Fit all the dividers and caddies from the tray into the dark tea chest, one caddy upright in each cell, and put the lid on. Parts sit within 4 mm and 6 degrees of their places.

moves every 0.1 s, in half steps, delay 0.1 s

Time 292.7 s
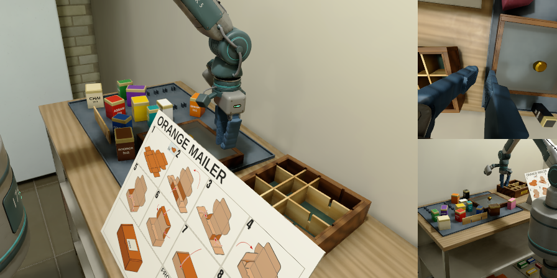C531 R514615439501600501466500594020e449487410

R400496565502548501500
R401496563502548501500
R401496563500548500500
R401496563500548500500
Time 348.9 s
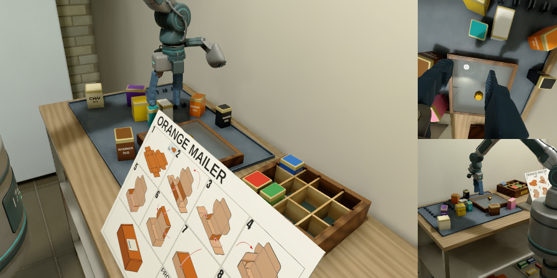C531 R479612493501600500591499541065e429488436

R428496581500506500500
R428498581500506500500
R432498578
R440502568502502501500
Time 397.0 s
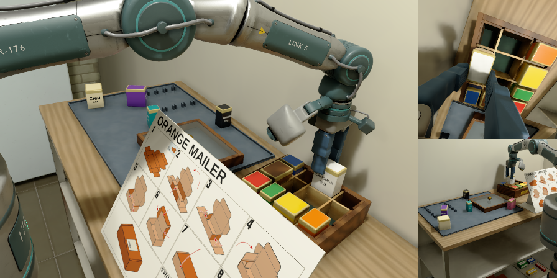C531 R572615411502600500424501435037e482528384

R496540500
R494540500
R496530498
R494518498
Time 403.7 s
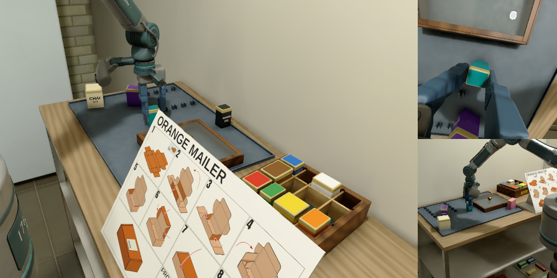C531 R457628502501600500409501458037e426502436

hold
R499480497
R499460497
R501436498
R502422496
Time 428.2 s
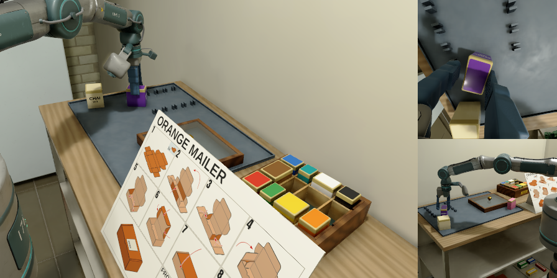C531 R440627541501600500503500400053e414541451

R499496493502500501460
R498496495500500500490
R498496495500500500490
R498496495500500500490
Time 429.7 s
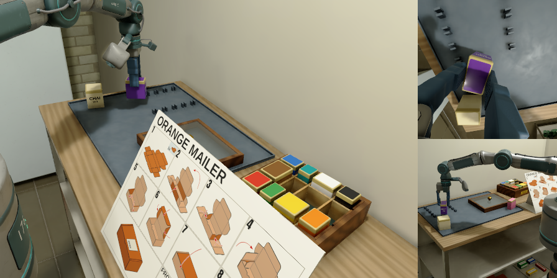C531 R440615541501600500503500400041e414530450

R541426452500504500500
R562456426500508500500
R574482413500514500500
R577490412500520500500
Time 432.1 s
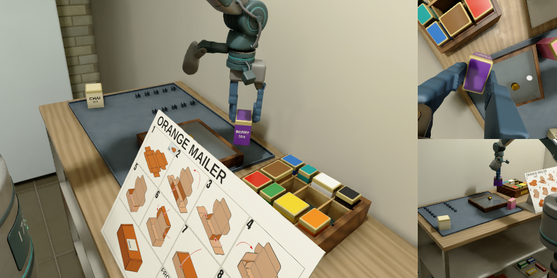C531 R527601444500600500401500516041e457489400

R576496414500552500500
R578496415500552500500
R577498417501548498500
R575496416499544497500
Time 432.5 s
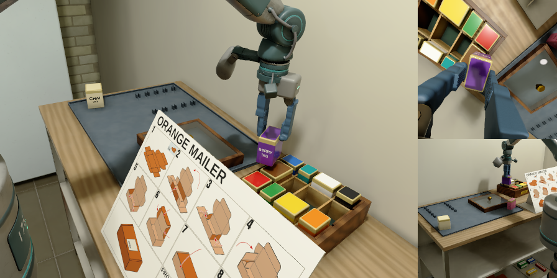C531 R543601426500600501414499552041e466494391

R573496415499536497500
R575498416500528500500
R574498420501518498500
R568502422499512497500
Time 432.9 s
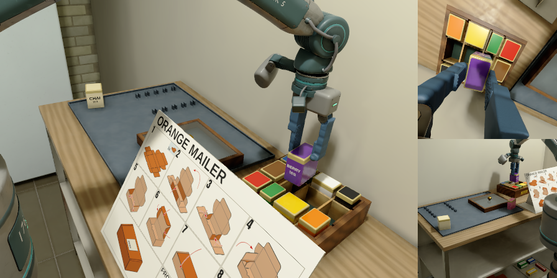C531 R558601409500600501431499573041e474502382

R557504435
R544510449
R528516468
R514518482500500500500
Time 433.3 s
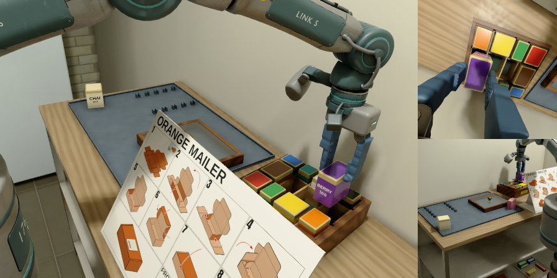C531 R571603395501600501435500576041e481513375

R502510494
hold
hold
hold
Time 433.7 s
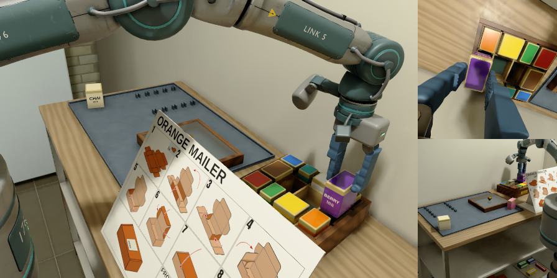C531 R573605392500600501435500576041e482517374

hold
R497498503
R493498506
R493498506
hold
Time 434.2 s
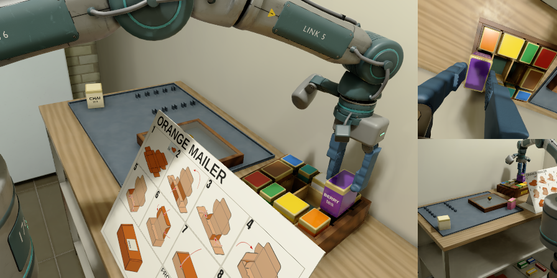C531 R573606393500600501435500576041e482517374

hold
R496508500501502503500
R495518502502502505500
R495528502
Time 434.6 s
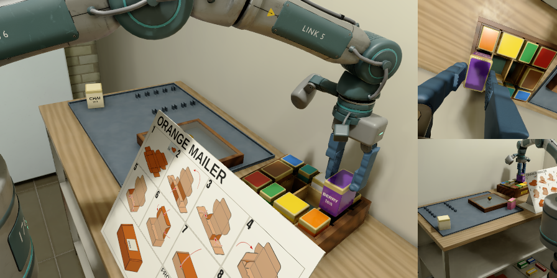C531 R573606393500600501436499576041e483518374

R495528502
R496530500
R496532500
R496540500
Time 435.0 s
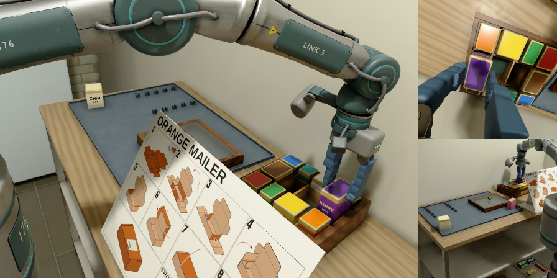C531 R573613394498600502436497577041e484523374

R496542500
R496536500
R496522500
R497508501
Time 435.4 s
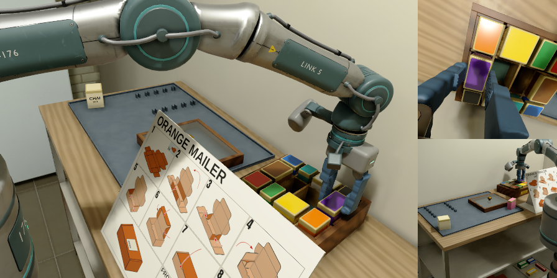C531 R573622394498600502436497577041e485529374

hold
R496498500
hold
hold
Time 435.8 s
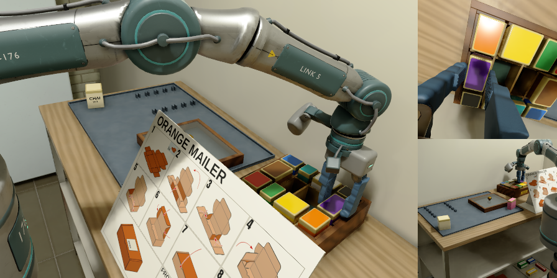C531 R573623394498600502436498577041e485530374

R496498500500500500510
R496498500500500500506
hold
hold
R496494498
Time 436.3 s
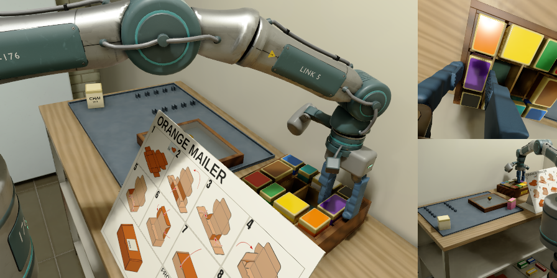C531 R573623394498600501436498577047e485530374

R496478500
R489460506
R466450525
R441452545500500500522
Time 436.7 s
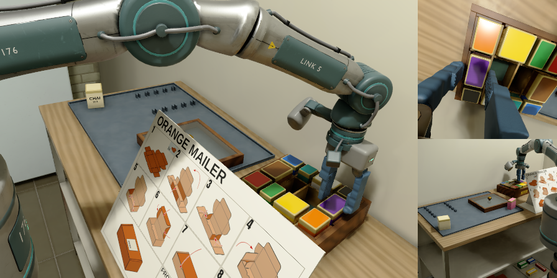C531 R572619395498600502436497577047e485527375

R421466561500498500500
R412482568
R407492570500494500500
R406494572500492500500
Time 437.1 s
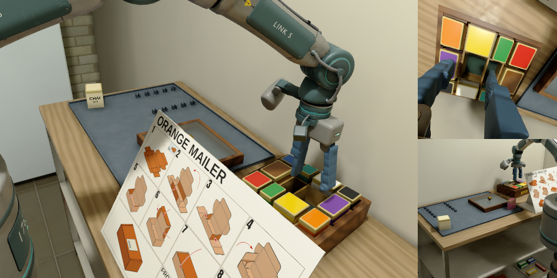C531 R554613409499600502434498575069e475504382

R406496572500488500500
R407496570500484500500
R409496571502482501500
R409494571502480501500
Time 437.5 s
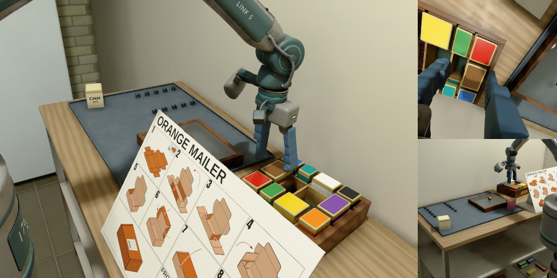C531 R538613422499600501428499569069e468496389

R409496571499478502500
R407496570500476500500
R407496570502476501500
R409494569502478501500
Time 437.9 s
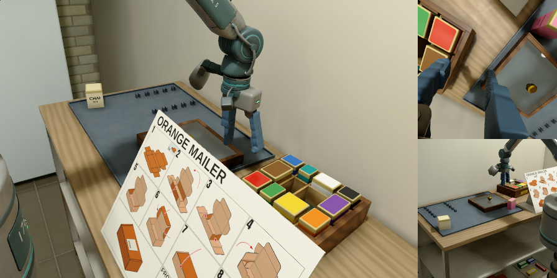C531 R519613438499600501418499557069e459489397

R409496569500478500500
R409496571500478500500
R407496570502476501500
R409496569502476501500
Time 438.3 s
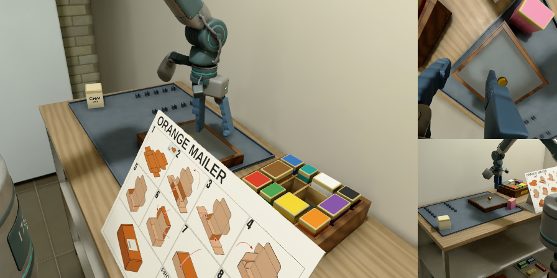C531 R501613453500600501410499543069e449485406

R408496566501478503500
R409496569500478500500
R409496569500478500500
R408496568500476500500
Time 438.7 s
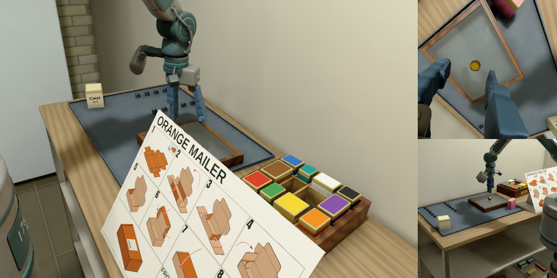C531 R482612468500600500404500527069e439483414

R410496567502476501500
R410496567502478501500
R409496569502478501500
R409496569500478500500
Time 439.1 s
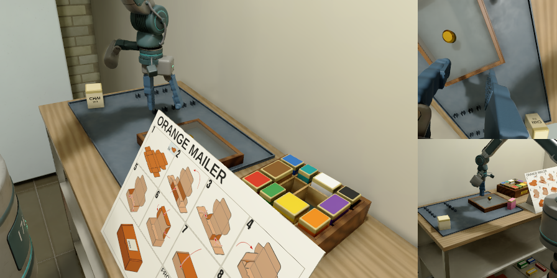C531 R464612483500600500401500511069e429484422

R409496569500476500500
R409494569502476501500
R408496566502476501500
R410496567502478501500
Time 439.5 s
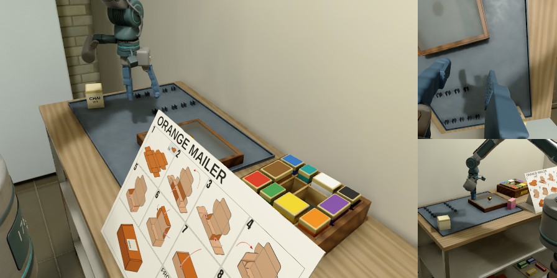C531 R445612498500600500400500494069e418487429

R409496569500478500500
R409496569500478500500
R408496568500480500500
R410496567502484501500
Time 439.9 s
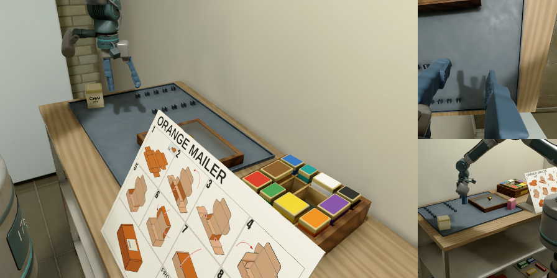C531 R427612513501600500402501478069e408492437

R410496567502486501500
R410496567502490501500
R410498567502492501500
R416500563
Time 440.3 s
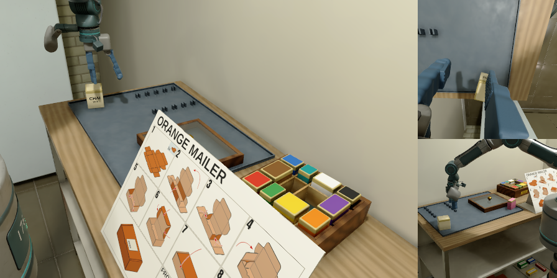C531 R408611528501600500405501470069e399501444

R429506553
R445512540
R464516524
R480516513
